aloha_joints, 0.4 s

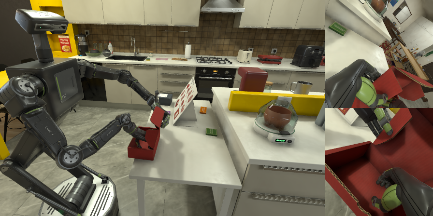R joints 35 16 -59 97 10 -76 50, 486 -5 757, 2 1 -100, 98 19 2, 36, tips 15 25 123, 21 74 125, 4 77 125, -12 77 121, -27 80 109. L joints 68 42 -98 72 3 26 161, 576 87 872, -14 -97 -21, -97 9 24, 29, tips 14 -12 124, 21 -55 126, 4 -56 126, -13 -56 122, -27 -65 110. Torso joints 394. Base. Camera 630 -802 1394, -5 90 -43, 100 7 2
[1.195, 0.729, -1.716, 1.260, 0.053, 0.450, 2.812, 0.30, 0.014, -0.012, 0.124, 0.021, -0.055, 0.126, 0.004, -0.056, 0.126, -0.013, -0.056, 0.122, -0.027, -0.065, 0.110, 0.618, 0.271, -1.022, 1.686, 0.176, -1.333, 0.865, 0.37, 0.015, 0.025, 0.123, 0.021, 0.074, 0.125, 0.004, 0.077, 0.125, -0.012, 0.077, 0.121, -0.027, 0.080, 0.109, 0.394, 0.000, 0.000, 0.000]

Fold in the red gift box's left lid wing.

[1.196, 0.727, -1.717, 1.259, 0.054, 0.449, 2.813, 0.00, 0.018, -0.051, 0.115, 0.020, -0.037, 0.118, 0.005, -0.047, 0.122, -0.012, -0.048, 0.120, -0.028, -0.051, 0.110, 0.604, 0.270, -1.033, 1.659, 0.173, -1.322, 0.867, 0.43, 0.015, 0.019, 0.125, 0.021, 0.076, 0.125, 0.004, 0.074, 0.126, -0.012, 0.078, 0.121, -0.027, 0.080, 0.109, 0.393, 0.000, 0.000, 0.000]
